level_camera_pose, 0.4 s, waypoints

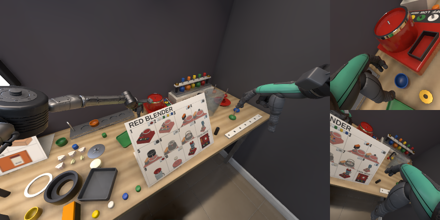R 293 241 270, 0 100 -1, -26 0 97, 96, tips 15 -12 123, 23 106 124, 6 106 125, -10 40 66, -21 39 60. L -164 488 552, 0 100 0, 3 0 -100, 59, tips 15 -10 124, 24 -84 126, 6 -84 125, -10 -40 66, -21 -39 60. Base. Head 0 36. Camera 572, 0 63 78, 100 0 0
R573560317500600499474500597096t500500500i500500500m500500500r500500500l500500500 L459622388500600500503500400059t500500500i500500500m500500500r500500500l500500500 B500500500 E500500

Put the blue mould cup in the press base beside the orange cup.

L464622388500600500500500400059t500499500 E499499
